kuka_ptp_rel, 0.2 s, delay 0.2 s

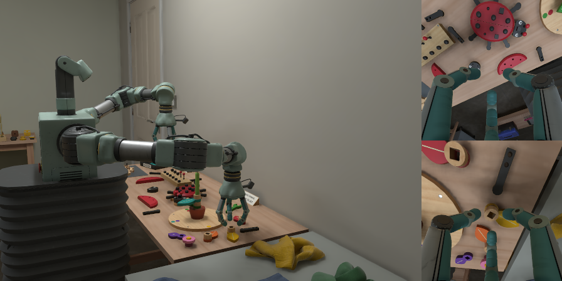R joints 92 48 -102 91 -117 95 -58, 531 -309 51, 0 0 -100, -31 -95 0, 42, tips 0 -29 147, 25 14 147, -25 15 146. L joints 113 40 -95 107 -109 116 -60, 454 184 246, -1 0 -100, 2 -100 0, 43, tips 0 29 146, 25 -15 146, -25 -14 146. Torso joints 313. Base. Camera -66 -1413 549, 42 89 -17, 91 -42 1

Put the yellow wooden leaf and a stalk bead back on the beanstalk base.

R: PTP_REL {A1 -2.18, A2 -0.42, A3 0.15, A4 -0.78, A5 -0.47, A6 -1.88, A7 1.19}
R: GRIP(41.9)
